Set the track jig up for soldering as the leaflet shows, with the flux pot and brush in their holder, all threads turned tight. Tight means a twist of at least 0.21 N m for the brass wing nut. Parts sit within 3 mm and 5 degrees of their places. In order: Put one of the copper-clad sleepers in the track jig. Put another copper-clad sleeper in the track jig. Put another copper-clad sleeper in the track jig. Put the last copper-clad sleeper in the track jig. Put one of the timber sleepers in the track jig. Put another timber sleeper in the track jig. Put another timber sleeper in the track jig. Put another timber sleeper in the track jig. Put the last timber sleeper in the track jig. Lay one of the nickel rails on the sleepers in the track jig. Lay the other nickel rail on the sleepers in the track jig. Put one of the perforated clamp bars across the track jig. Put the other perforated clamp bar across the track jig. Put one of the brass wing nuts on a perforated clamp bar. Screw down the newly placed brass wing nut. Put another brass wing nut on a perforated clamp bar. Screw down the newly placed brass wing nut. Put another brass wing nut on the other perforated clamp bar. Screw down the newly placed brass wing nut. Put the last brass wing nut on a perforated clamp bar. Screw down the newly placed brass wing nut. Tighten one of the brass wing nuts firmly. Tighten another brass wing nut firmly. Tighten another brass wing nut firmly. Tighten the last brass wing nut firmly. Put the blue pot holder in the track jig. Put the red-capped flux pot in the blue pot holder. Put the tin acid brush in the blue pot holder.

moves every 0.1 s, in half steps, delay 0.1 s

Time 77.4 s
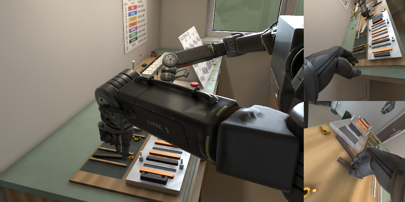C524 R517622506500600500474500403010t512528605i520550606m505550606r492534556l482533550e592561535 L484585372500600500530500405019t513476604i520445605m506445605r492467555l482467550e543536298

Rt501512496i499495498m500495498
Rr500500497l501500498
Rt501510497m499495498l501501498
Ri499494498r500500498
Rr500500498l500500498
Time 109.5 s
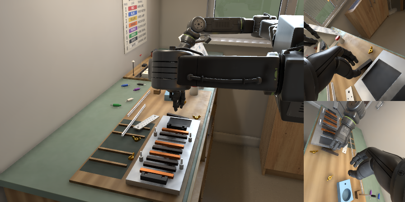C524 R531585522500600500420500439015t512525604i520553605m505554605r492533556l482533549e622541541 L527612487500600499448500415020t513477605i520444605m505444605r492466556l482467550e513547398

L502522504
hold
hold
hold
hold
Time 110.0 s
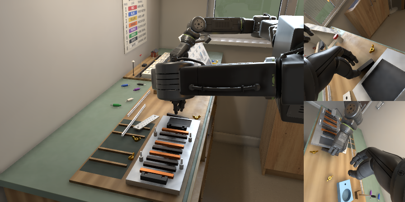C524 R531585522500600500420500439015t512525604i520553605m505554605r492533556l482533549e622541541 L528617490500600500448500415020t513477605i520444605m505444605r492466556l482467550e515553400

L501504497
L501512497e505520502
L501520497e508530503
L501526497e510536498
L503524497e510534502
L503518497e509528500
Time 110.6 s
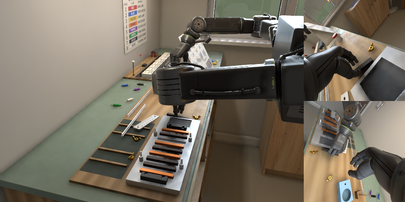C524 R531585522500600500420500439015t512525604i520553605m505554605r492533556l482533549e622541541 L527620490500600500448500415020t513477605i520444605m505444605r492466556l482467550e516556400

hold
hold
hold
Lt500497500i500503500m500502500
Lt500495500i500505500m500504500
